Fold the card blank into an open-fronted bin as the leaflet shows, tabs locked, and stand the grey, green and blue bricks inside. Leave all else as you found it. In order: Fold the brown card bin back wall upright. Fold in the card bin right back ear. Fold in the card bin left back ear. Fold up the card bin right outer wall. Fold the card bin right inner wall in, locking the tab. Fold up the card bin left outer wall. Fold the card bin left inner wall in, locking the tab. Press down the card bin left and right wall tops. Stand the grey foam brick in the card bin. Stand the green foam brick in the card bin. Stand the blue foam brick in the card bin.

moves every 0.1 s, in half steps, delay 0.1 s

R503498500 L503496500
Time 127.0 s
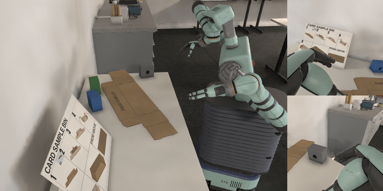C532 R561637587439576480471502596081t513490603i518589604m503590605e589578640 L552630457449554567581506558081t513510603i518411604m503411605e646661443

R504492501e507490499 L504492501e513482501
R506478500e518468496 L506478500e537446503
R508460500500500503500e528448492 L508464500500500503500e549416501
R508450500e533436493 L510452499e548402497
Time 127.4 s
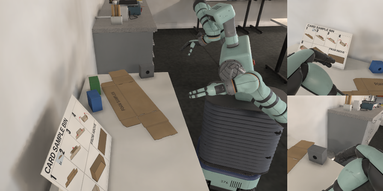C532 R561634587439576480471502596081t513490603i518589604m503590605e591574639 L552627457449554567581506558081t513510603i518411604m503411605e650655443

R506444500e535434496 L507444499e540394489
R501444501500500500500e533438499 L503444500e530400484
R500450503e527444499 L500450503e523412486
R500458503e521450496 L500456503e517424486
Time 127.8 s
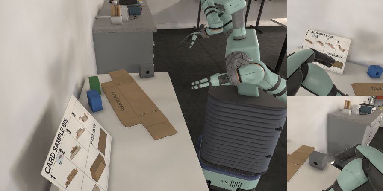C532 R562621587438576480471501596081t513490603i518589604m503590605e599560638 L553615457448553567581506558081t513510603i518411604m503411605e659633441

R501460501e517454494 L501458501e514432486
R503460500e514456494 L501460501e511434486
R501460501e516456496 L501460501e511432486
R501462504e517456497 L501460501e511430486
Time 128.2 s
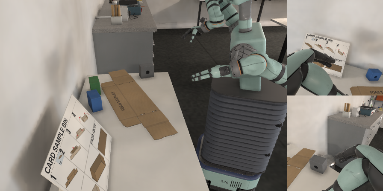C532 R562613587438576480471501596081t513490603i518589604m503590605e603549637 L553607457448553567581506558081t513510603i518411604m503411605e662617438

R501462504e516456496 L501460501e508430486
R500466503499500499500e511458494 L500464503e507436484
R500478500e506464492 L500476503499500499500e503454486
R501492501e501482493 L500490503
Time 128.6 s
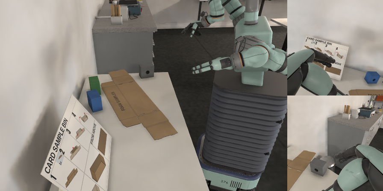C532 R561606587438576480471502596081t513490603i518589604m503590605e607539636 L552599457448553567581506558081t513510603i518411604m503411605e664602435

hold
R500498503
hold
hold
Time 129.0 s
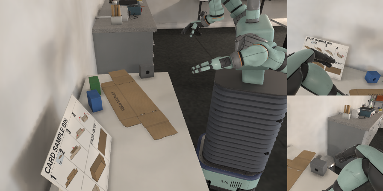C532 R561606587439576480471502596081t513490603i518589604m503590605e607537635 L552599457449554567581506558081t513510603i518411604m503411605e664599434

B501500501
B505500509
B512500523
B521500538
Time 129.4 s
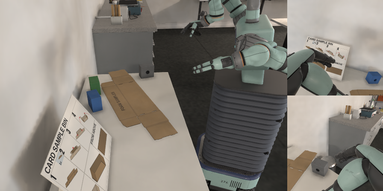C532 R560605586439576479469502595081t513490603i518589604m503590605e605537635 L553599455447554566580506559081t513510603i518411604m503411605e664599434

B529500551
B535500561
B538501567
B538501568
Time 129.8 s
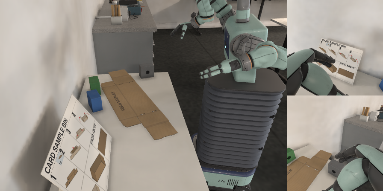C532 R541606575443576469454502589081t513490603i518589604m503590605e581537631 L556599445437554556569506572081t513510603i518411604m503411605e670599441

B536501565
B533501558
B527501547
B519500534
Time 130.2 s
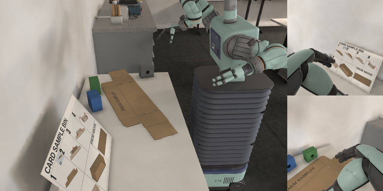C532 R523606558450576459438502579081t513490603i518589604m503590605e551537620 L562599433428554543555506583081t513510603i518411604m503411605e675600452

B510500518
hold
hold
hold
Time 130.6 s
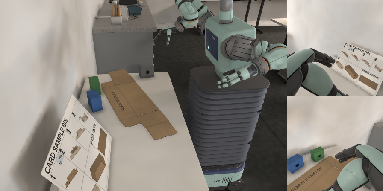C532 R520606553452576456435502576081t513490603i518589604m503590605e542537615 L564599431426554540551506586081t513510603i518411604m503411605e676600456

hold
hold
hold
hold
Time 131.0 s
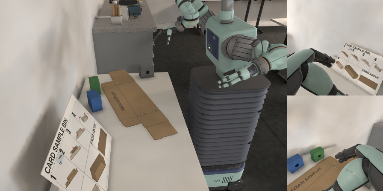C532 R519606553452576456435502576081t513490603i518589604m503590605e542537616 L564599431426554540551506586081t513510603i518411604m503411605e676599455

hold
hold
hold
hold
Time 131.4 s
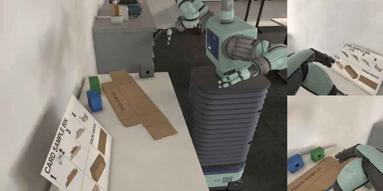C532 R520606553452576456435502576081t513490603i518589604m503590605e542537616 L564599431426554540551506586081t513510603i518411604m503411605e676599455

R500504500497500494500
R501510496494502489500
R503516492490504482500
R503524486484504473500
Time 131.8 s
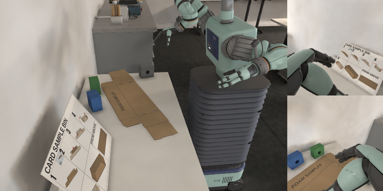C532 R520608552456578455436508576081t513490603i518589604m503590605e540539616 L564599431426554540551506586081t513510603i518411604m503411605e676599455

R503532483479506467500
R503534480475508460500e467550524
R503534475470512453500e465560530
R503534472463514446500e463574537
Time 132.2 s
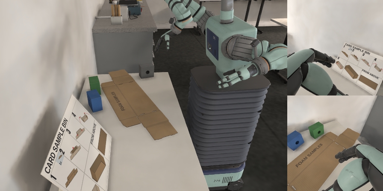C532 R521615547475579444447537576081t513490603i518589604m503590605e533548620 L564599431426554540551506586081t513510603i518411604m503411605e676599455

R499530470456518442500
R492524469451524439500
R480518472445532434500
R462510479441538432500e489612559
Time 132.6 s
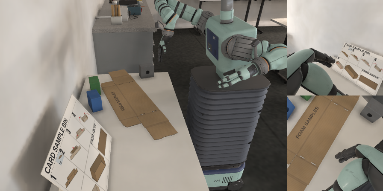C532 R520622539496562422485577562081t513490603i518589604m503590605e526567629 L564599431426554540551506586081t513510603i518411604m503411605e676599455

R441506492435546432500e503614565
R419504510432554432500e516620569
R395502531428564434500e530624569
R367496551418572435500e542622565
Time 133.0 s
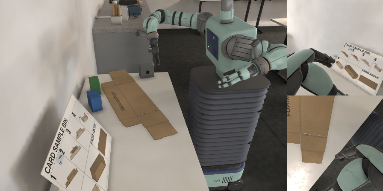C532 R504622537485522404545588513081t513490603i518589604m503590605e525591642 L564599431426554540551506586081t513510603i518411604m503411605e676600455

R346482566407576443500e547616550
R336468579405578456500e544604527
R336466593412580469500e535588507
R343484612425584473500e530578496
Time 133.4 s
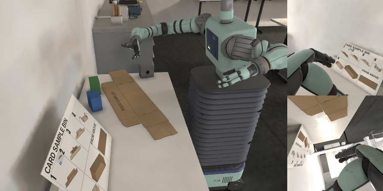C532 R469616553435479427559546434081t513490603i518589604m503590605e534615652 L564599431426554540551506586081t513510603i518411604m503411605e676600455

R353514630438588472500e525576489
R368548648451590465500e524570482
R391584657463586455500
R421608653472580446500e520556475
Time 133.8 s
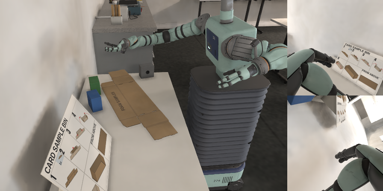C532 R436622584402482492508501400081t513490603i518589604m503590605e539629650 L564599431426554540551506586081t513510603i518411604m503411605e676600455

R450620640479572439500e517552472
R480624616486558435500e511542469
R504616586487542434500e507534467
R521602555489528435500e503526469
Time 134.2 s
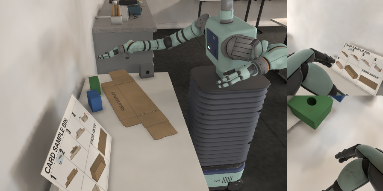C532 R427651614412528538459496409081t513490603i518589604m503590605e543639646 L564599431426554540551506586081t513510603i518411604m503411605e676599455

R531586528489514441500e497518472
R535568510489504449500e497512475
R537552500489496455500e497510477
R535540493489492463500e496508482
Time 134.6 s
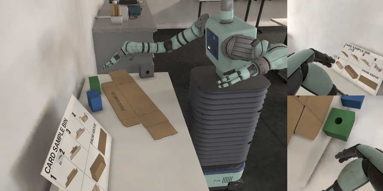C532 R435670620435564541453508412081t513490603i518589604m503590605e543643640 L564599431426554540551506586081t513510603i518411604m503411605e676599455

R531530489490492470500e496504484
R525520489493492479500e497502489
R520512492494492486500e497502492
R513506496496496490500
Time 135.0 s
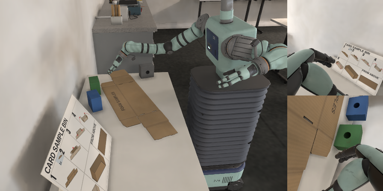C532 R441678618447578532461511409081t513490603i518589604m503590605e543645637 L564599431426554540551506586081t513510603i518411604m503411605e676599455

hold
hold
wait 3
R501494501
hold
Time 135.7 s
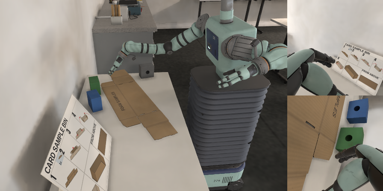C532 R442678617449580530462511408081t513490603i518589604m503590605e543645636 L564599431426554540551506586081t513510603i518411604m503411605e676599455

hold
R504496501
hold
R501496501t500502501i500498501m500498500 L503500500t500498501i500502501m500502500
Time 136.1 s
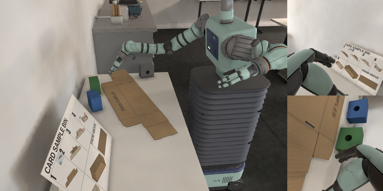C532 R442678617449580531462511408081t513490603i518589604m503590605e543645637 L564599431426554540551506586081t513510603i518411604m503411605e676599455

Rt500507501i500493501m500492500 L504514493493504499500t500493501i500507501m500508500e494530494
R503496500499498501500t500511501i500489501m500488500 L506530480484506496500t500489501i500511501m500512500e487564490
Rt500512500i500488500m500488500 L507550470476510493500t500487500i500512500m500512500e470598487
Rt500512500i500489500m500488500 L507566465470514490500t500488500i500511500m500512500e456618490
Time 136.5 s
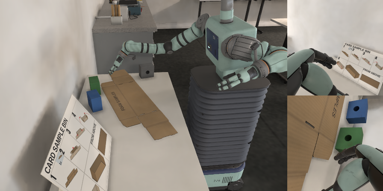C532 R442678617449580530462510408074t513496604i518582606m503583605e543645637 L565602429428557539553510584073t513504605i518418606m503417605e675607454

Rt500512500i500489500m500488500 L499576467469518489500t500488500i500511500m500512500e459600496
Rt500510500i500494500m500496500 L492578475472520489500t500490500i500506500m500504500e463570497
R501498501t500502500i500499500m500499500 L486578483472520489500t500497500i500501500m500501500e472552500
Rt500501500i500499500m500499500 L482578490472522489500t500499500i500501500m500501500e475536497
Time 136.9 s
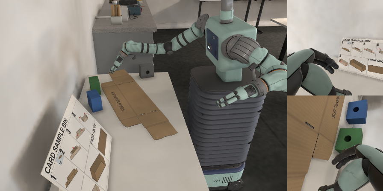C532 R442678617448580530463510408047t513510605i518569605m504569605e543645637 L564620421437570534565524573046t513490605i518431606m503431605e666629453

Rt501515498i500489499m500493499 L477576497475524489500t501485498i500511499m500507499e476528493
Rt500501500i500499500m500498500 L472572503475524489500t500499500i500501500m500502500
Rt500506500i500496500m500497500 L467568507476524490500t500495500i500504500m500503500
Rt499494500i500503500m500501500 L465564513477526492500t499507500i500496500m500499500
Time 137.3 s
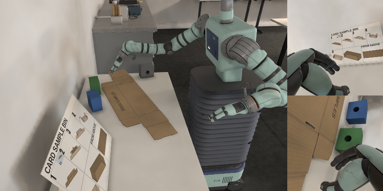C532 R443678617448580530463510408034t513518604i518563605m504566605e543645637 L559638420448581529578531554033t513481604i518437605m503434605e660637453

Rt500496500 L463560520476528493500
Ri500502500 L462556524477528494500t500504500i500498500e458534494
L460552525479528496500
L459548527479530496500
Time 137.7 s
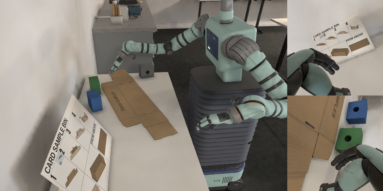C532 R442678617448580530463510408041t513513604i518566605m504567605e543645637 L551652424458588524589534531041t513487604i518434605m503433605e652644451

L459544530479530496500
L459538533477530497500
L458536534479530499500
L458534534480530500500
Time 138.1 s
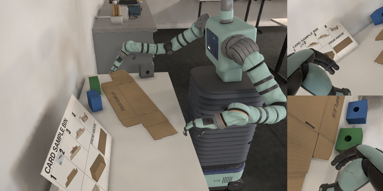C532 R442678617448580530463510408042t513512604i518566605m504567605e543645637 L541663430465592517594535504042t513488604i518433605m503433605e643649449

L459530535480530500500e455520494
L459526538480530500500e453520496
L460522540480530503500
L460520540480530503500
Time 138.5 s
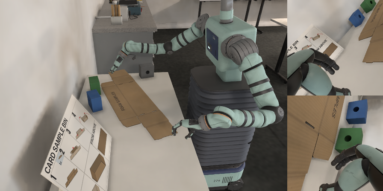C532 R442678617448580530463510408042t513512604i518566605m504567605e543645637 L532671437469594511591533477042t513488604i518433605m503433605e633653448

L460516540480530503500
L460514540480530503500
L460514540480530503500
L462512541480530506500
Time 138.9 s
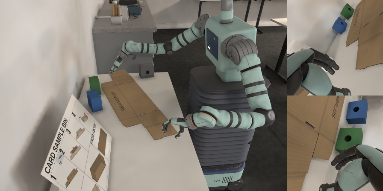C532 R442678617448580530463510408042t513512604i518566605m504567605e543645637 L522676445468595503582529451042t513488604i518433605m503433605e624655446

L465508541482530507500
L465504541482530507500e452510503
L465504541480530506500
L465504541480530506500
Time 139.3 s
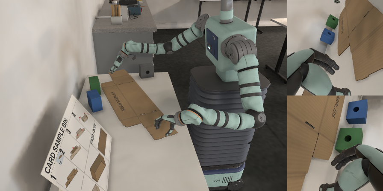C532 R442678617448580530463510408042t513512604i518566605m504567605e543645637 L513679454464593497567524430042t513488604i518433605m503433605e614657446

L466500542480530508500
L467500541480530508500
L467498541480528508500
L469496542480528508500
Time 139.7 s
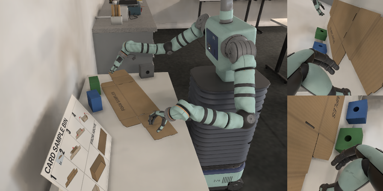C532 R442678617448580530463510408042t513512604i518566605m504567605e543645637 L505680463458590492548514413042t513488604i518433605m503433605e604658446

L470494541482530510500e452500508
L472492540482530510500e452500511
L470492541480530508500
L472492540480530508500
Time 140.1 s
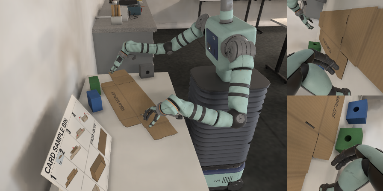C532 R442678617448580530463510408042t513512604i518566605m504567605e543645637 L498679472450586489527503404042t513488604i518433605m503433605e594657447

L475492537483526508500
L479492533486522508500
L487494521492514506500
hold
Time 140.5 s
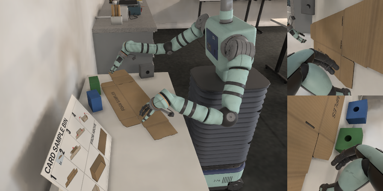C532 R442678617448580530463510408042t513512604i518566605m504567605e543645637 L491678480442581488507491401042t513488604i518433605m503433605e585656448

L501496501500502500500
hold
hold
hold
hold
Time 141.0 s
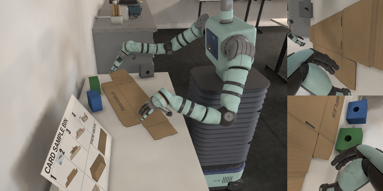C532 R442678617448580530463510408042t513512604i518566605m504567605e543645637 L491678481441580489504490401042t513488604i518433605m503433605e584656449

L503494500
hold
L503494500
L503496500
hold
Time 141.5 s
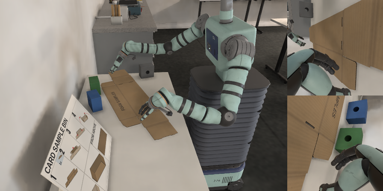C532 R442678617448580530463510408042t513512604i518566605m504567605e543645637 L491678481441580489504490401042t513488604i518433605m503433605e584656448

hold
R499516501499504496500 L499516499
R493534501497508492500 L494536494
R490548501496508490500 L493548493e499518524
R492552503496508490500 L493552493
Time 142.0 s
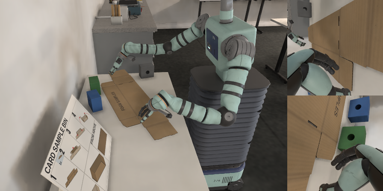C532 R442682618452582530460510409042t513512604i518566605m504567605e542644635 L490682480441580489504490401042t513488604i518433605m503433605e584657450

R497542503 L497544497
R503526500 L504528501
R513512499 L510512507
R518502499 L511502511
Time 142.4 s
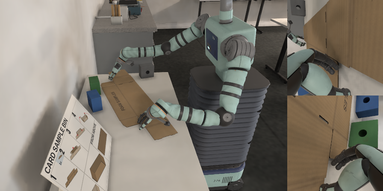C532 R440692618457585530458510410042t513512604i518566605m504567605e539643631 L489692480442580489504490401042t513488604i518433605m503433605e585660454

R514500500 L508498508
hold
R503498500i501500500
hold
Li501498500
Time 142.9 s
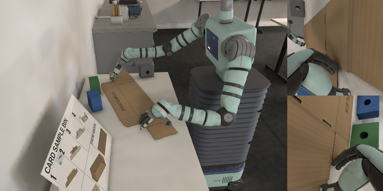C532 R442693617456585530458510410042t513512604i517566605m504567605e541645632 L490692481441580489504490401041t513488604i517434605m503433605e586660454

L501498501
B497506500
Ri502501500 B492516500
B486527499
B481537499
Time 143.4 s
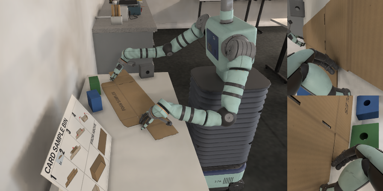C532 R443693616456585529457509410041t513512604i516564605m504567605e543645630 L492692479442580489504489401042t513488604i518433605m503433605e588660451

Ri502504501 B477545499
R503498494501500499500i502505501 B474551498
B473555498
Li501501500 B472556498
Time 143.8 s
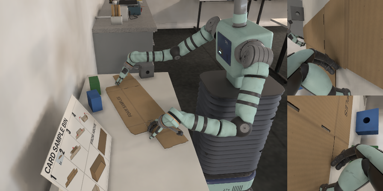C532 R455692597457585530457510410041t513512604i518564605m504567605e554645612 L503692461441580490504490401042t513488604i518432605m503433605e598661433

Ri502505500 B472554499
Li500502500 B474551499
B477545499
B481537499
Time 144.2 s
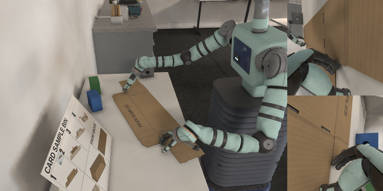C532 R469692574457585531456510411042t513512604i518567605m504567605e568645589 L516692438441580490503490401042t513488604i518432605m503433605e611661410

B486528499
Ri500502501 B492517499
hold
Li501501500
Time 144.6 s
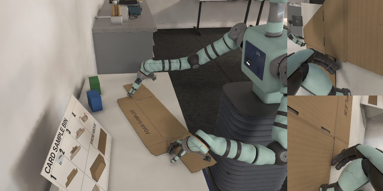C532 R476692562457585531456510411043t513512604i519568605m504567605e575645576 L523692425441580490503490401042t513488604i517433605m503433605e617661398

L499498504
Ri501501500
Li500499501
Ri501500500
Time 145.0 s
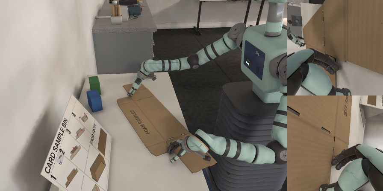C532 R476692563457585530456509411043t513512604i518569606m504567605e575645576 L522692426441580490503490401041t513488604i518435605m503433605e618660398

Ri501500500
Ri501499500
Li501499500
hold
R499494501500500500500i501498500 L501498501
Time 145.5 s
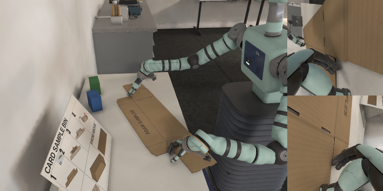C532 R476692563457585530456510411043t513512604i518568605m504567605e575645576 L522692426441580490503490401041t513488604i518435606m503433605e618660398

R490486507 L503498506
R483484511 L506500511i501498500
R483498511i499499500 L507500513
R489510508i499500500 L508502511
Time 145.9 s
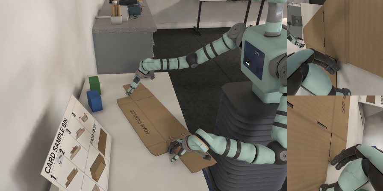C532 R473691564457585530456509411042t513512604i519566605m504567605e573643576 L523692427441580490503490401041t513488604i518436605m503433605e618661398

R503508503 L508502511i500496500
R520504503500498500500 L506502511
R535502510501492501500 L503502508i501495500
R545500517501486501500i501500500 Li501494500
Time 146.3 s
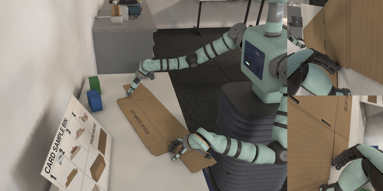C532 R474693565456585529458509410042t513512604i517567605m504567605e573642576 L524692429441580490503490401040t513488604i517436605m503433605e619661398

R554500525501484501500 L500500506i502494500
R559502528500482503500 L499500504i502493500
R561502527500480503500 L499502504
R562502525501478501500 L499502504
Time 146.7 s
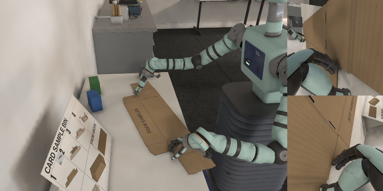C532 R486692570451584524469509405042t513512604i517567605m504567605e583649584 L524692430441580490503490401041t513488604i518434605m503433605e619661399

R564502524501478501500i502499500 L497502506i501494501
R564502521503478503500 L496502504500498500500
R562502517501480501500
R564502516501480501500 L497502503i502494501
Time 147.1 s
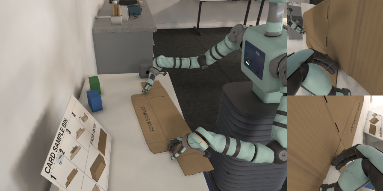C532 R499692574445582517484509402042t513512604i518566605m504567605e595653593 L523692430441580490504490401042t513488604i518434605m503433605e618662399

R565502514501478501500
R564502513501478501500 L497502503
R557502511501482501500 L496502504
R544502510501484501500
